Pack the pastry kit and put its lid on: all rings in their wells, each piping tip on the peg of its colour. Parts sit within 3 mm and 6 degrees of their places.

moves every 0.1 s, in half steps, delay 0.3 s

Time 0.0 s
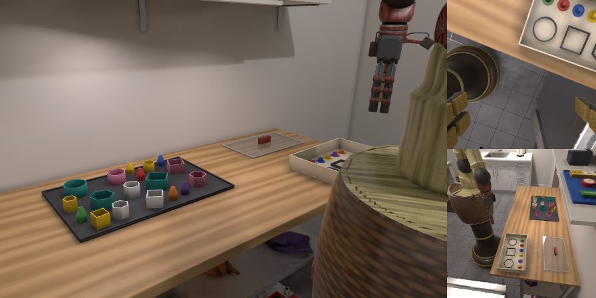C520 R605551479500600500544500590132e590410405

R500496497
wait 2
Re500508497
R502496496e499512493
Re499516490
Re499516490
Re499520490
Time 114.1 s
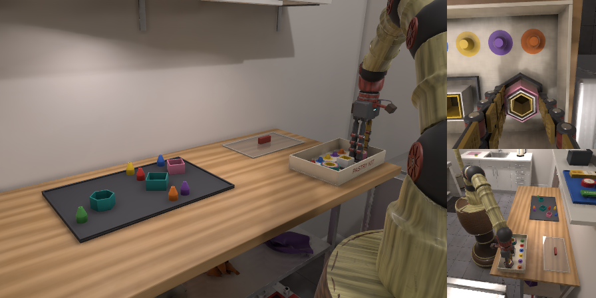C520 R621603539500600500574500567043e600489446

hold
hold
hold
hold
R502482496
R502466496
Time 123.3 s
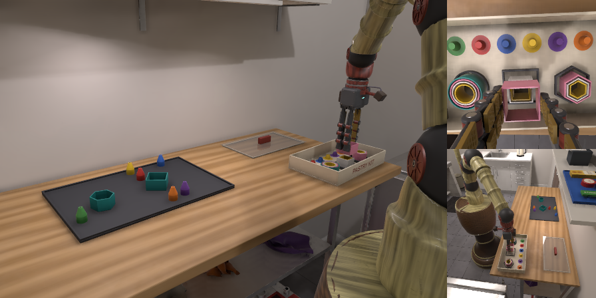C520 R604591524500600500574500567047e591471432

R500524497
R500528497
R500520497
R500520494
R500524494
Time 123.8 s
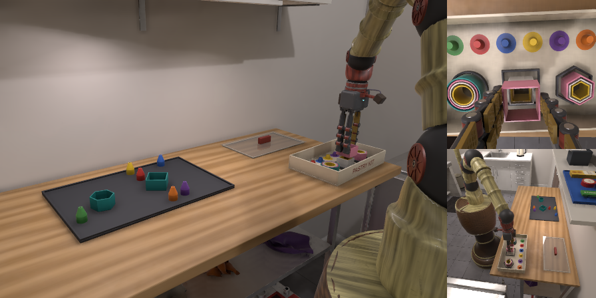C520 R604594524500600500574500567047e591472433

R500524497
R501518499
R501512499
R500506497
hold
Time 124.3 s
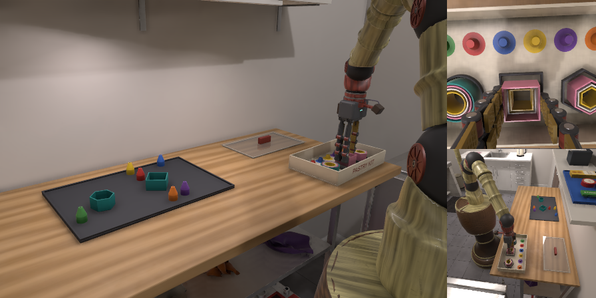C520 R604600524500600500574500567047e591475435

hold
R502498496500502500510
R503498497500502500506
hold
hold
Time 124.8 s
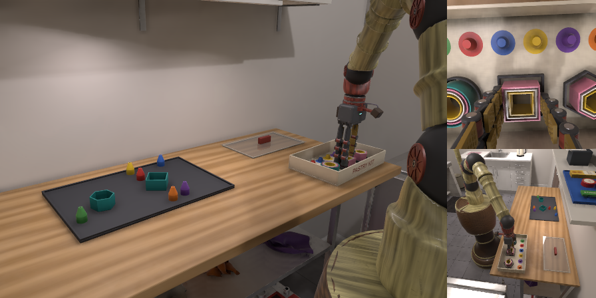C520 R604603524500600500574500567047e591476436

hold
hold
R500484497
R500464497
R490446493
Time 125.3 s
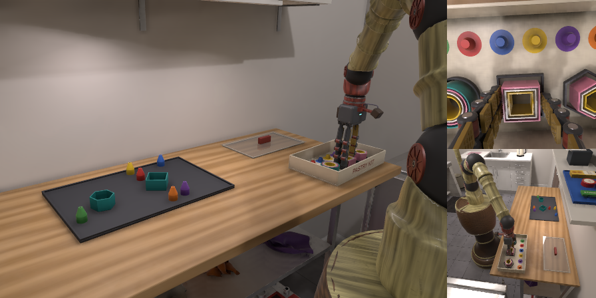C520 R604604524500600500575500566053e591476436

R472434485499498501500
R447438476499496501505
R420458465500496500500
R404478456
R400488454500496500500
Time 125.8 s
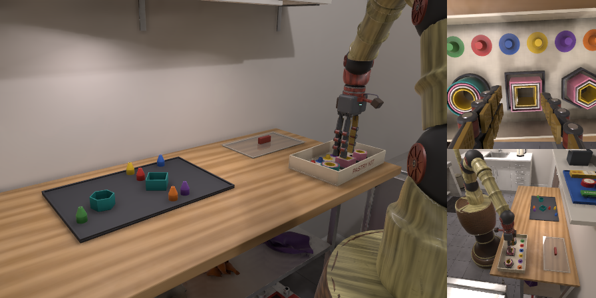C520 R601594522500600500574500567053e589471432

R401492456
R401496456499496501500
R401496456
R401496456499496501500
R400496454
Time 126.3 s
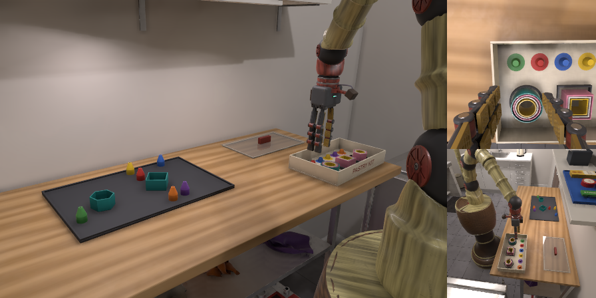C520 R576588512501600501572499569058e578462422

R400496454500496503500
R401496456500496503500
R401496456499496501500
R400496457499496501500
R400496457
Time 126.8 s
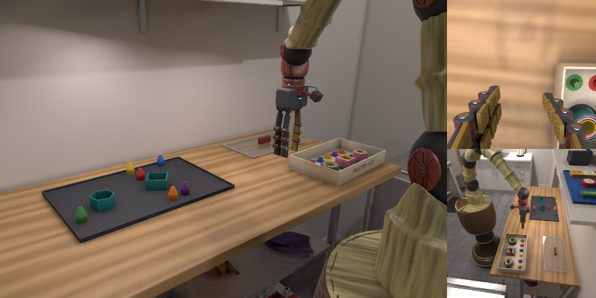C520 R548588500501600501570499572058e566458415

R400496454500496503500
R400496454
R401496456499496501500
R401496456499496501500
R400496457500496503500
